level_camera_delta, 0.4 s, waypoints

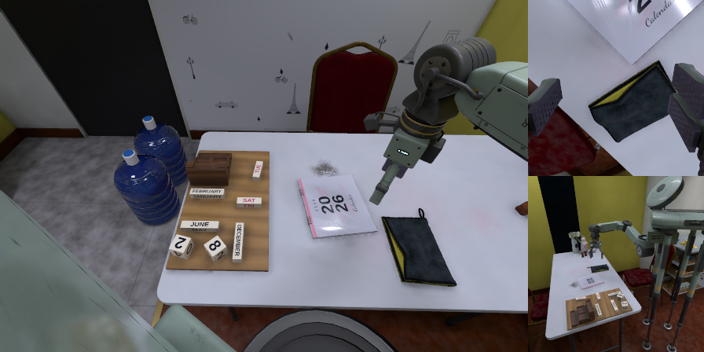R 256 401 330, 0 100 -1, 62 1 78, 90. Base. Head 33 49. Camera 1326, 0 75 66, 100 0 0

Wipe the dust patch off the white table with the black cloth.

R583565491501554499500 B500500500 E501500
